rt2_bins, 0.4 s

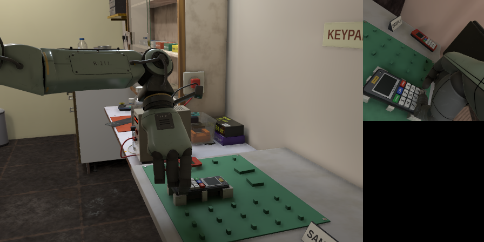R 438 51 27, 5 1 -100, 11 -99 -1, 5, tips 22 39 128, 25 73 131, 8 53 78, -13 50 69. Base. Camera 397 -592 342, 7 96 -26, 100 -8 -1

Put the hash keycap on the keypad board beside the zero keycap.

0 128 128 130 128 128 128 240 128 128 128 128 128 128 128 128 128 128 128 128 128 128 128
